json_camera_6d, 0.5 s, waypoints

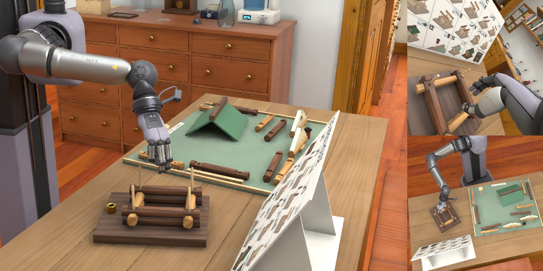R -95 64 1151, -3 92 40, 35 38 -86, 27, tips 13 20 105, 20 59 106, 5 59 105, -8 34 55. Base. Camera 643, 2 -92 -38
{"arm": {"position": [-0.095, 0.064, 1.151], "rotation": [0.935, -0.118, 0.334, 0.353, 0.378, -0.856], "gripper": 0.027, "thumb": [0.013, 0.020, 0.105], "index": [0.020, 0.059, 0.106], "middle": [0.005, 0.059, 0.105], "ring": [-0.008, 0.034, 0.055]}, "base": [0.000, 0.000, 0.000]}

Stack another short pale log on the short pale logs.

{"arm": {"position": [-0.102, 0.022, 1.252], "rotation": [0.432, -0.337, 0.837, 0.898, 0.242, -0.367], "gripper": 0.028, "thumb": [0.012, 0.019, 0.105], "index": [0.020, 0.060, 0.106], "middle": [0.005, 0.059, 0.105], "ring": [-0.008, 0.034, 0.055]}, "base": [0.000, -0.001, 0.000]}
